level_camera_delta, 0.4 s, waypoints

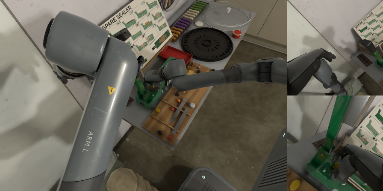R -10 721 527, -6 100 1, -85 -5 52, 16, tips 17 24 124, 25 68 125, 6 44 75, -13 40 67. L -173 348 279, 0 100 0, 74 0 -67, 96, tips 17 13 122, 29 -106 123, 6 -107 125, -18 -107 121. Base. Camera 1660, -6 83 56, 100 7 0

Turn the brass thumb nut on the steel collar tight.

R496501532500500500499t500501500i500500500m500500500r500500500 L501500501500500500500 B500500500
